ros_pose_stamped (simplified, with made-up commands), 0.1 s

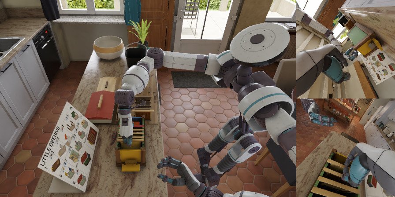R 709 122 1108, -6 -3 -100, 21 98 -4, 0, tips 24 43 134, 28 69 136, 9 55 79. L 575 342 1153, 96 -13 24, 15 99 -7, 26, tips 21 -35 153, 29 -81 154, 6 -81 155. Base. Camera 712 767 1986, -12 -74 -66, -99 14 2
right_pose: {position: {x: 0.7089, y: 0.1222, z: 1.1082}, orientation: {x: -0.107, y: -0.994, z: 0.016, w: 0.027}}
right_gripper: {position: 0.0000}
right_thumb: {thumb_x: 0.0240, thumb_y: 0.0429, thumb_z: 0.1337}
right_index: {index_x: 0.0276, index_y: 0.0693, index_z: 0.1357}
right_middle: {middle_x: 0.0090, middle_y: 0.0553, middle_z: 0.0792}
left_pose: {position: {x: 0.5754, y: 0.3424, z: 1.1527}, orientation: {x: 0.019, y: 0.616, z: -0.078, w: 0.784}}
left_gripper: {position: 0.0257}
left_thumb: {thumb_x: 0.0213, thumb_y: -0.0348, thumb_z: 0.1531}
left_index: {index_x: 0.0293, index_y: -0.0805, index_z: 0.1543}
left_middle: {middle_x: 0.0056, middle_y: -0.0813, middle_z: 0.1548}
base: {forward: 0.0000, left: 0.0000, turn_left: 0.000}

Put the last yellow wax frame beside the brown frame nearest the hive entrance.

right_pose: {position: {x: 0.7092, y: 0.1218, z: 1.1057}, orientation: {x: -0.107, y: -0.994, z: 0.016, w: 0.027}}
right_gripper: {position: 0.0003}
right_thumb: {thumb_x: 0.0252, thumb_y: 0.0490, thumb_z: 0.1311}
right_index: {index_x: 0.0283, index_y: 0.0644, index_z: 0.1330}
right_middle: {middle_x: 0.0090, middle_y: 0.0553, middle_z: 0.0791}
left_pose: {position: {x: 0.5754, y: 0.3425, z: 1.1526}, orientation: {x: 0.019, y: 0.616, z: -0.078, w: 0.784}}
left_gripper: {position: 0.0260}
left_thumb: {thumb_x: 0.0214, thumb_y: -0.0340, thumb_z: 0.1539}
left_index: {index_x: 0.0293, index_y: -0.0798, index_z: 0.1542}
left_middle: {middle_x: 0.0057, middle_y: -0.0812, middle_z: 0.1548}
